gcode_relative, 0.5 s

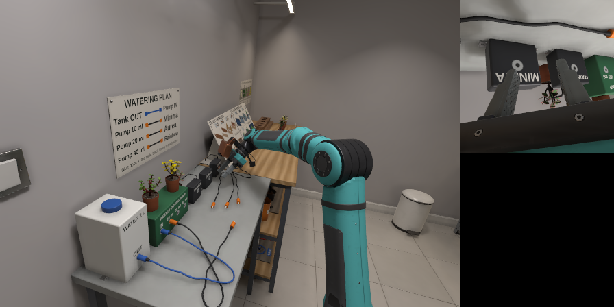R 425 -653 933, 65 25 -71, -37 93 -1, 48. Camera 435 368 1420, -4 -93 -35, -100 2 6

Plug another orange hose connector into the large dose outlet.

G91 G1 X16.6 Y85.9 Z-7.4 A1.3 B-2.4 C28.2 S47.7
